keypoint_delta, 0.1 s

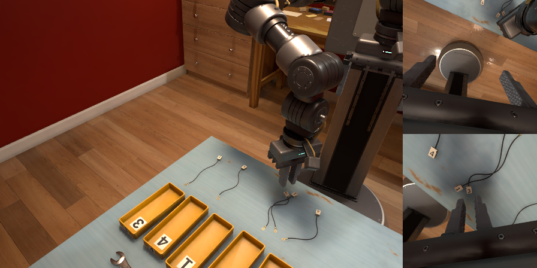R 212 537 513, 0 100 0, -95 0 -31, 17. L 358 317 545, 0 100 0, -84 0 53, 110. Camera 586, 0 61 80, 100 1 0

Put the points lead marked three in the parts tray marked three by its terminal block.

R500504500 L500500500
